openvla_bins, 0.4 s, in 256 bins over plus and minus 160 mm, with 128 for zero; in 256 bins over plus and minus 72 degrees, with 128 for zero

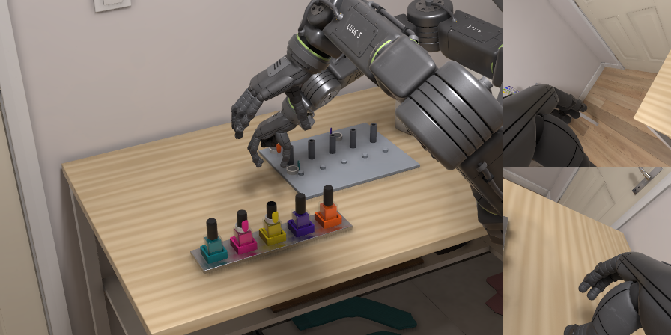R 41 -12 1738, 4 86 50, -97 -9 23, 37, tips 13 14 105, 20 64 106, 5 64 105, -9 34 54, -18 33 48. L 32 -63 1253, 4 86 50, 100 -4 -1, 81, tips 13 10 103, 18 -89 104, 3 -90 105, -11 -90 102, -24 -88 86. Base. Camera 993, -4 -86 -51

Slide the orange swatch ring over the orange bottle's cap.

131 91 191 128 122 125 122 128 128 128 128 128 128 128 128 128 128 128 128 128 128 130 128 128 128 128 128 128 255 128 128 128 128 128 128 128 128 128 128 128 128 128 128 128 128 128 128
